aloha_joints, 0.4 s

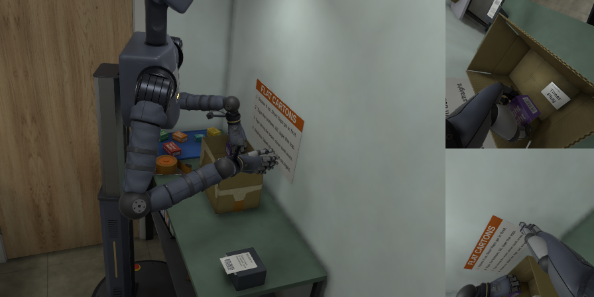R joints -11 33 -19 125 67 -30 63, 409 -48 383, 3 100 -4, 95 -4 -32, 30, tips 56 104 74, 27 143 97, 4 154 102, -18 145 98, -40 125 83. L joints -5 33 -14 119 32 -88 -52, 367 270 196, 7 47 -88, -26 86 44, 56, tips 16 -14 124, 21 -86 126, 4 -84 125, -13 -82 122, -28 -82 109. Torso joints 929. Base. Camera 224 -1395 1153, 5 87 -50, 100 -1 8
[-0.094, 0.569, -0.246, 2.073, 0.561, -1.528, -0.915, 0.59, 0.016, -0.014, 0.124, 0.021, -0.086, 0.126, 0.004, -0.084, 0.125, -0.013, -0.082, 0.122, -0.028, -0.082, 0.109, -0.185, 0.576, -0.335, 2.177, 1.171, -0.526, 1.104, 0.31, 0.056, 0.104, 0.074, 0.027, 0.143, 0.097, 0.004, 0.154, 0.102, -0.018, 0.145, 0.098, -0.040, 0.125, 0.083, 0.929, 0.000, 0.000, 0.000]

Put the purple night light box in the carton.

[-0.119, 0.525, -0.290, 1.787, 0.521, -1.250, -1.040, 0.43, 0.016, -0.027, 0.123, 0.021, -0.077, 0.125, 0.004, -0.079, 0.124, -0.013, -0.079, 0.122, -0.028, -0.083, 0.109, -0.185, 0.576, -0.335, 2.177, 1.170, -0.526, 1.104, 0.31, 0.057, 0.104, 0.074, 0.027, 0.143, 0.097, 0.004, 0.154, 0.102, -0.018, 0.145, 0.098, -0.040, 0.125, 0.083, 0.929, 0.000, 0.000, 0.000]
